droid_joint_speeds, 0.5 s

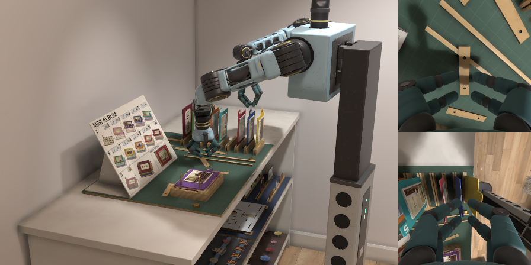R joints 91 54 -106 110 -86 84 46, 401 -222 1040, -20 -3 -98, -97 -15 20, 9, tips 19 -13 131, 19 13 131, -19 13 131, -19 -13 131. L joints 67 9 -106 59 -98 57 -79, 497 23 856, 1 -10 -99, -69 -72 7, 21, tips 19 19 109, 19 -18 109, -19 -18 109, -19 18 109. Torso joints 850. Base. Camera -546 1863 1669, 48 -82 -32, -87 -50 0

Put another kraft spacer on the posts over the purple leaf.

[0.00, 0.00, 0.00, 0.00, 0.00, 0.00, 0.00, 0.92, 0.000, 0.000, 0.000, 0.000, 0.000, 0.000, 0.000, 0.000, 0.000, 0.000, 0.000, 0.000, -0.09, -0.10, 0.00, -0.22, 0.02, -0.05, -0.11, 0.81, 0.000, 0.000, 0.000, 0.000, 0.000, 0.000, 0.000, 0.000, 0.000, 0.000, 0.000, 0.000, 0.000, 0.000, 0.000, 0.000]
